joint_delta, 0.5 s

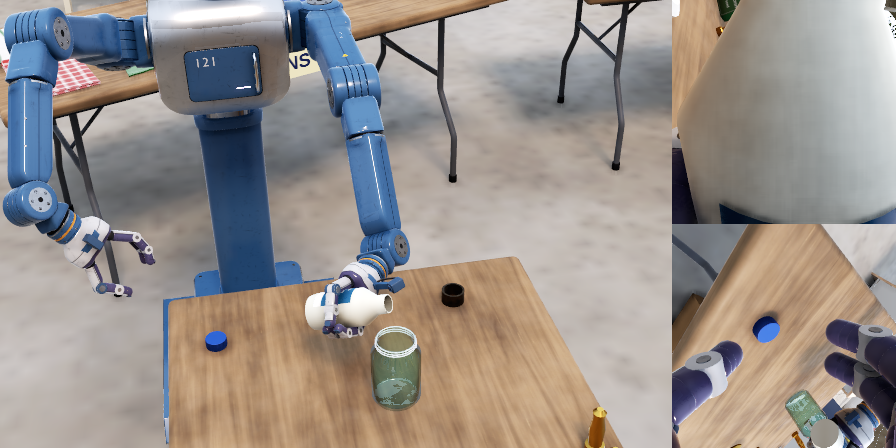R joints 123 18 76 31 -63 -163, 601 -208 149, -6 63 -77, -63 58 52, 51, tips 0 -35 145, 12 34 147, -12 34 147. L joints 94 3 51 136 -57 7, 848 126 166, 84 -54 0, -20 -31 93, 0, tips 0 11 141, 12 -2 142, -12 -2 142. Torso joints 695. Camera 2015 -7 1149, -83 10 -55, 15 99 -4

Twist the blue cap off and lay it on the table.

R501500501500501499500t500500500i500500500m500500500 L508495515518498613500t500483492i500512494m500512494
